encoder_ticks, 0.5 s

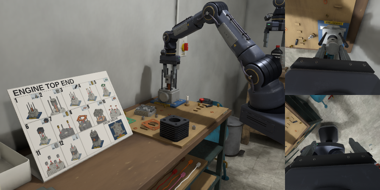R joints -14 5 20 100 -18 88 36, 341 -125 1209, 0 0 -100, 0 -100 0, 110. L joints 5 40 -22 67 -5 68 107, 551 404 1025, 0 0 -100, 80 60 0, 46. Torso joints 577. Base. Camera -724 959 1298, 92 -28 -27, -29 -96 0
1889,2104,2272,3180,1841,3044,2463,110,2102,2501,1798,2808,1989,2824,3267,46,577,0,0,2048

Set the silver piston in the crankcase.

1889,2104,2272,3181,1841,3044,2463,110,2107,2511,1798,2818,1992,2804,3265,34,577,0,0,2048
